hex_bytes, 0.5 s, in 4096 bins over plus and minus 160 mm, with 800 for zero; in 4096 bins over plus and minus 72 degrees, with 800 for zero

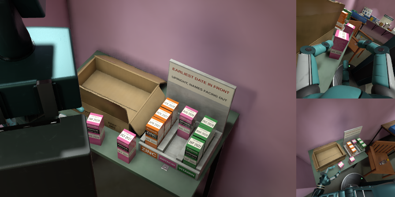R -228 1106 849, 93 21 -31, -34 13 -93, 73, tips 0 -46 153, 38 22 152, -38 22 152. Camera 2002, 2 76 65, 100 -3 0

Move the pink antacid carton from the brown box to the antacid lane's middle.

97581E8736914FF9FF9FF8008497FF7AD7CF7FA84D7D27FA
